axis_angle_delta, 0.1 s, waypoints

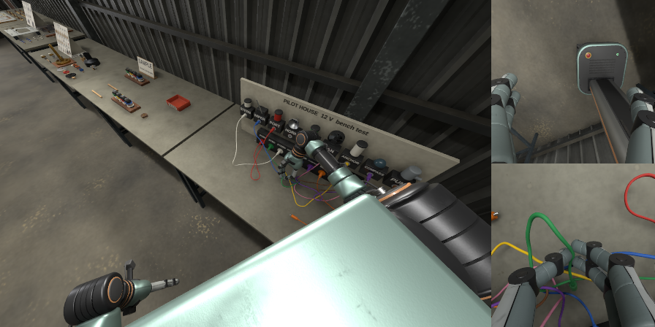R 429 -398 99, -5 29 -96, 99 16 0, 0, tips 0 -10 147, 12 6 147, -12 6 148. L 233 247 131, 0 -1 -100, -9 -100 1, 126, tips 0 75 145, 12 -74 147, -12 -74 147. Base. Head -26 53. Camera 119 -34 798, 54 -26 -80, -44 -90 0

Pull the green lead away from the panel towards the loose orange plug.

right position: -1.0 2.2 2.1; rotation: -0.15 -0.03 0.99 4.7; thumb: 0.0 0.9 -0.4; index: 0.0 -0.5 -0.2; middle: 0.0 -0.8 -0.3
left position: 0.0 0.0 0.0; rotation: 0.39 0.80 0.46 0.3
base: 0.0 0.0 0.0
head: 0.3 -0.1
